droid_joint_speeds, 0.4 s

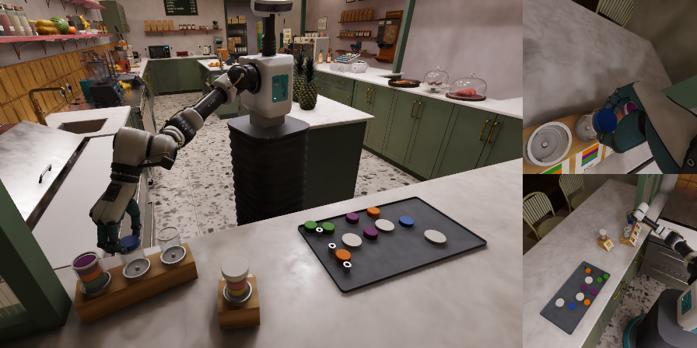R joints 26 62 68 35 -73 33, 430 -731 162, 1 0 -100, 61 -79 1, 35, tips 15 22 124, 24 72 125, 6 72 125, -10 43 56, -22 42 51. Torso joints 429. Base. Camera 984 -727 580, -73 49 -48, 57 82 -2

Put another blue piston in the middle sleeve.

[0.00, 0.00, 0.00, 0.00, 0.00, 0.00, 0.48, -0.005, -0.079, 0.016, 0.004, 0.052, 0.008, 0.000, 0.049, 0.008, 0.000, -0.002, 0.004, 0.002, -0.002, 0.002, 0.000, 0.000, 0.000, 0.000]
